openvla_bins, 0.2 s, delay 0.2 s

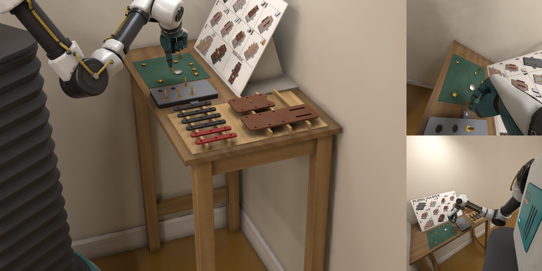R -99 -223 1959, 4 87 50, 2 -50 87, 0, tips 15 38 125, 16 55 126, 7 44 71, -9 41 63, -21 39 57. Base. Camera 851, -4 -87 -50

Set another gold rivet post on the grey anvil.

128 142 127 128 128 128 0 128 128 128 128 128 128 128 128 128 128 128 128 128 128 128 128 128 128
